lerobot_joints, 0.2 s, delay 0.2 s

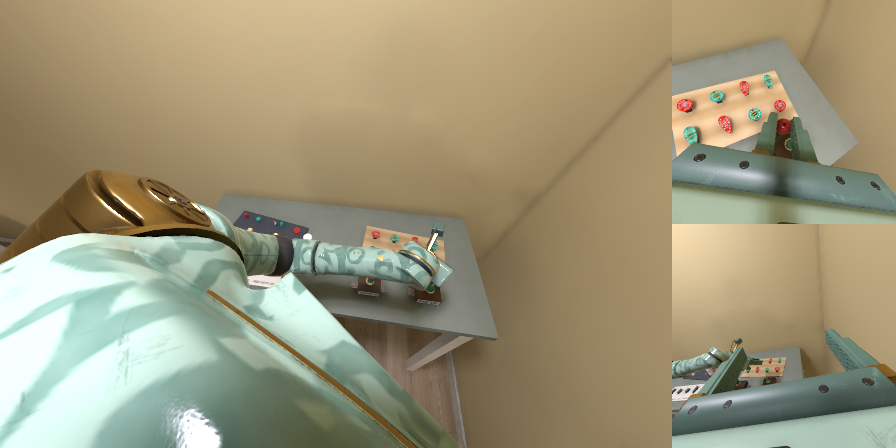R joints -18 33 37 141 -102 63 -49, 355 -280 444, 75 66 -7, 66 -75 1, 110. L joints 25 22 -54 106 20 -88 -98, 483 93 159, 73 -4 -68, -6 -100 0, 19. Torso joints 532. Base. Head 45 50. Camera 74 54 685, 45 46 -77, 71 -70 0
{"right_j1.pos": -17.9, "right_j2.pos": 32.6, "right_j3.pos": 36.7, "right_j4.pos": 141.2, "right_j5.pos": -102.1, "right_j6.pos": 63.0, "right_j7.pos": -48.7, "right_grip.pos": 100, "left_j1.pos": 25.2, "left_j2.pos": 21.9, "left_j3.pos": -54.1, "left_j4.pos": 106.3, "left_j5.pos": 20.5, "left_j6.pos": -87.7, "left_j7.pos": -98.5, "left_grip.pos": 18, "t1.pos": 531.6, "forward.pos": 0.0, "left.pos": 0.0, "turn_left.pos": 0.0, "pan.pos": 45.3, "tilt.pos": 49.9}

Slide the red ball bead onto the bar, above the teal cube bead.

{"right_j1.pos": -17.9, "right_j2.pos": 32.6, "right_j3.pos": 36.7, "right_j4.pos": 141.2, "right_j5.pos": -102.0, "right_j6.pos": 63.0, "right_j7.pos": -48.8, "right_grip.pos": 100, "left_j1.pos": 27.8, "left_j2.pos": 18.8, "left_j3.pos": -57.2, "left_j4.pos": 101.1, "left_j5.pos": 19.3, "left_j6.pos": -83.3, "left_j7.pos": -100.8, "left_grip.pos": 0, "t1.pos": 531.7, "forward.pos": -0.1, "left.pos": 0.2, "turn_left.pos": 0.0, "pan.pos": 45.2, "tilt.pos": 49.9}
